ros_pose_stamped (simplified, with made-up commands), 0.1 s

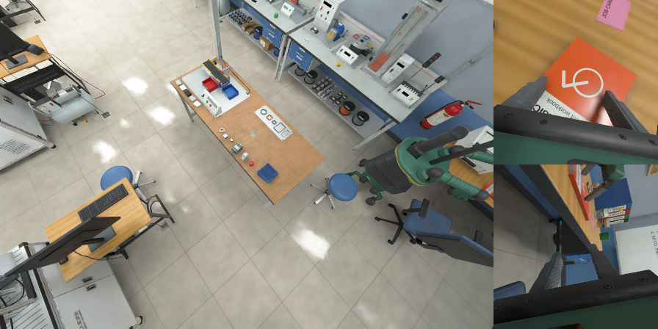R 574 166 784, 73 64 -24, 18 16 97, 49. L 723 497 783, 60 18 -78, 29 -96 0, 99. Base. Camera -643 -1917 2434, -25 23 -94, 59 81 4
right_pose: {position: {x: 0.5737, y: 0.1662, z: 0.7843}, orientation: {x: 0.325, y: 0.717, z: 0.560, w: 0.257}}
right_gripper: {position: 0.0490}
left_pose: {position: {x: 0.7234, y: 0.4972, z: 0.7829}, orientation: {x: -0.933, y: -0.137, z: -0.330, w: 0.049}}
left_gripper: {position: 0.0993}
base: {forward: 0.0000, left: 0.0000, turn_left: 0.000}

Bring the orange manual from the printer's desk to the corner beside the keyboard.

left_pose: {position: {x: 0.7228, y: 0.4944, z: 0.7798}, orientation: {x: -0.932, y: -0.139, z: -0.330, w: 0.049}}
left_gripper: {position: 0.0994}
base: {forward: 0.0000, left: -0.0001, turn_left: 0.000}
